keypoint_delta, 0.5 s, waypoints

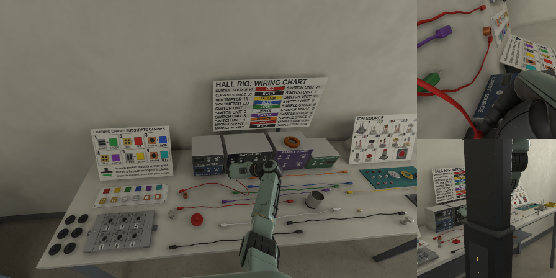R 143 784 586, -8 77 64, -100 -3 -8, 0, tips 17 43 149, 22 70 151, 8 55 76, -13 51 68. Base. Head 86 42. Camera 841, 0 67 74, 100 0 0

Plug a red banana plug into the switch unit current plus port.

R490503501513495505513495508t503520494i503481493m500499501r500499501 B500500500
